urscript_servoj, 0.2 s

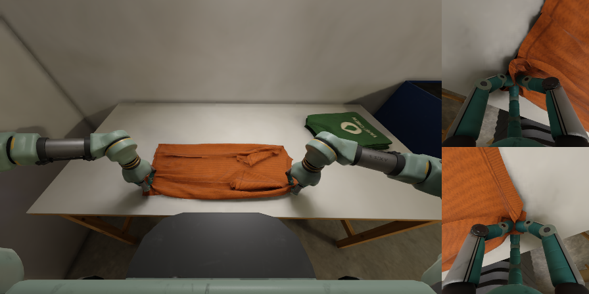R joints 69 62 -85 124 -138 101 1, 385 -292 832, 0 0 -100, -86 -50 0, 5, tips 0 -12 145, 8 3 142, -10 5 143. L joints 93 58 -118 119 -124 79 11, 402 301 823, 0 0 -100, 87 -49 0, 1, tips 0 10 143, 6 -5 142, -5 -6 143. Torso joints 354. Base. Head 0 48. Camera 105 0 1386, 67 0 -75, 0 -100 0
servoj([1.1963, 1.0735, -1.4816, 2.1611, -2.4072, 1.7689, 0.0185]) # right
rq_move(246) # right
set_thumb([0.000, -0.012, 0.145]) # right
set_index([0.008, 0.003, 0.142]) # right
set_middle([-0.010, 0.005, 0.143]) # right
servoj([1.6197, 1.0169, -2.0546, 2.0788, -2.1699, 1.3858, 0.1884]) # left
rq_move(253) # left
set_thumb([0.000, 0.010, 0.143]) # left
set_index([0.006, -0.005, 0.142]) # left
set_middle([-0.005, -0.006, 0.143]) # left
set_torso([0.354])
set_base([0.000, 0.000, 0.0000])
set_head([0.0008, 0.8365])

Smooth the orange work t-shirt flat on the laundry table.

servoj([1.2371, 1.0797, -1.4710, 2.1693, -2.3822, 1.8066, -0.0021]) # right
rq_move(241) # right
set_thumb([0.000, 0.006, 0.133]) # right
set_index([-0.013, -0.008, 0.127]) # right
set_middle([0.013, -0.007, 0.127]) # right
servoj([1.6707, 1.0370, -2.0482, 2.1006, -2.1412, 1.4302, 0.1559]) # left
rq_move(240) # left
set_thumb([0.000, -0.004, 0.135]) # left
set_index([-0.013, 0.008, 0.127]) # left
set_middle([0.014, 0.008, 0.127]) # left
set_base([0.000, 0.000, 0.0001])
set_head([-0.0008, 0.8359])
